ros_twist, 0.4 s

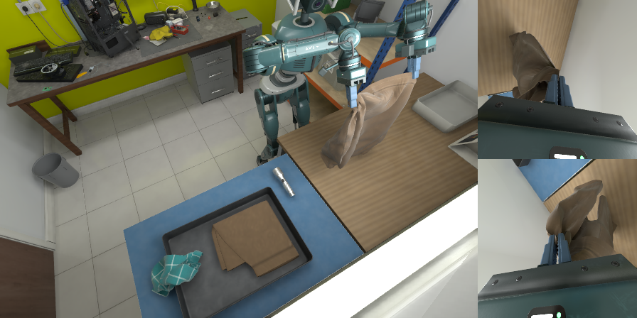R 543 -148 450, 56 -1 -83, -77 35 -53, 5. L 540 142 459, 57 -1 -82, 82 0 57, 2. Base. Camera 910 -745 1021, -50 21 -84, 44 90 -4

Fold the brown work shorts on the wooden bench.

right_twist: {linear: {x: -0.005, y: 0.056, z: -0.088}, angular: {x: 0.37, y: 0.18, z: 0.16}}
right_gripper: {position: 0.005}
left_twist: {linear: {x: 0.007, y: -0.022, z: 0.033}, angular: {x: 0.06, y: -0.12, z: -0.08}}
left_gripper: {position: 0.000}
cmd_vel: {linear: {x: 0.000, y: 0.000}, angular: {z: 0.000}}
